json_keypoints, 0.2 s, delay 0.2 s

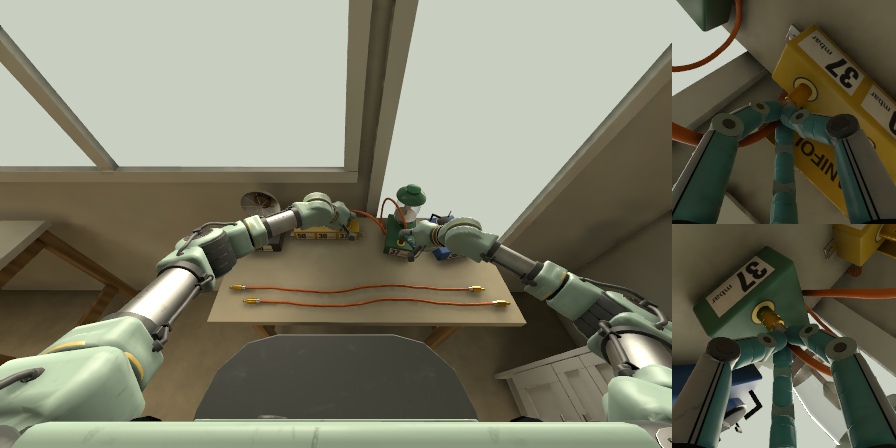R 589 -243 919, 60 29 -75, 72 22 66, 1, tips 0 -6 144, 10 4 148, -9 3 148. L 670 -40 920, 55 -38 -74, -66 34 -67, 1, tips 0 5 145, 10 -4 148, -9 -5 148. Base. Head 0 48. Camera 104 -1 1524, 67 0 -75, 0 -100 0
{"right": {"points": [517.0, -278.5, 1008.7, 581.1, -245.7, 912.1, 596.5, -241.0, 926.4], "thumb": [0.0, -6.0, 144.5], "index": [10.1, 4.2, 147.9], "middle": [-8.7, 3.3, 147.9]}, "left": {"points": [603.5, 6.0, 1008.3, 662.9, -36.3, 912.4, 677.0, -43.4, 926.6], "thumb": [0.0, 5.1, 144.7], "index": [9.6, -3.8, 148.0], "middle": [-9.1, -4.8, 148.0]}, "base": [0.0, 0.0, 0.000], "head": [0.000, 0.837]}

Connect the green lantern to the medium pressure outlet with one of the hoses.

{"right": {"points": [517.7, -279.1, 1012.3, 582.0, -246.7, 915.8, 596.4, -242.3, 928.9], "thumb": [0.0, 0.2, 141.6], "index": [-7.9, -5.0, 137.9], "middle": [8.4, -5.0, 137.9]}, "left": {"points": [603.7, 6.4, 1012.1, 663.2, -35.5, 916.2, 676.5, -42.3, 929.5], "thumb": [0.0, 3.2, 143.8], "index": [-2.4, 1.7, 141.8], "middle": [2.0, 1.7, 141.9]}, "base": [0.0, 0.1, 0.000]}
